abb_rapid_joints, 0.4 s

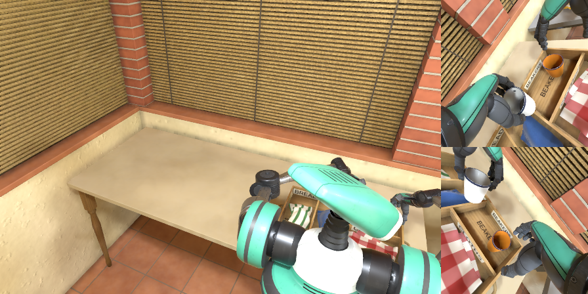R joints 105 53 -112 86 91 -39 10, 612 -236 952, 1 1 -100, 91 42 1, 80, tips 15 -1 125, 22 95 126, 4 94 126, -12 95 121, -27 92 108. L joints 85 16 -80 67 64 -58 25, 634 -31 963, 0 -1 -100, -87 50 0, 57, tips 15 -11 124, 21 -83 125, 4 -84 125, -12 -78 121, -28 -79 109. Torso joints 276. Base. Camera -586 18 1915, 75 38 -54, 44 -90 -1
T_ROB_R: MoveAbsJ [105.2,52.8,-112.0,86.2,91.1,-39.2,9.8], vmax, fine, tool0;
T_ROB_R: g_MoveTo 80.5;
T_ROB_R: Set_thumb [15.1,-1.1,124.5];
T_ROB_R: Set_index [21.5,94.8,125.7];
T_ROB_R: Set_middle [3.7,93.9,125.5];
T_ROB_R: Set_ring [-12.4,94.8,121.3];
T_ROB_R: Set_little [-27.1,92.3,108.0];
T_ROB_L: MoveAbsJ [85.1,15.5,-80.5,67.4,63.9,-58.0,25.1], vmax, fine, tool0;
T_ROB_L: g_MoveTo 57.3;
T_ROB_L: Set_thumb [15.1,-11.1,124.5];
T_ROB_L: Set_index [20.8,-82.7,125.2];
T_ROB_L: Set_middle [4.1,-84.1,125.5];
T_ROB_L: Set_ring [-12.3,-77.6,121.5];
T_ROB_L: Set_little [-27.7,-79.3,109.2];
Set_torso [276.3];
Set_base [0.0,0.0,0.0];

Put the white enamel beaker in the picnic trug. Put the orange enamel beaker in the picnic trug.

T_ROB_R: MoveAbsJ [107.4,58.9,-111.2,91.1,91.5,-42.0,7.9], vmax, fine, tool0;
T_ROB_R: g_MoveTo 80.6;
T_ROB_R: Set_thumb [15.2,-1.1,124.5];
T_ROB_R: Set_index [21.5,94.8,125.6];
T_ROB_R: Set_middle [3.8,93.2,125.5];
T_ROB_R: Set_ring [-12.3,95.0,121.3];
T_ROB_R: Set_little [-27.3,95.7,106.7];
T_ROB_L: MoveAbsJ [84.9,9.2,-80.8,61.9,61.9,-57.8,27.0], vmax, fine, tool0;
T_ROB_L: g_MoveTo 42.4;
T_ROB_L: Set_thumb [15.9,-24.6,123.4];
T_ROB_L: Set_index [21.0,-74.8,125.2];
T_ROB_L: Set_middle [3.7,-79.7,124.5];
T_ROB_L: Set_ring [-12.3,-77.4,121.4];
T_ROB_L: Set_little [-27.7,-79.2,109.2];
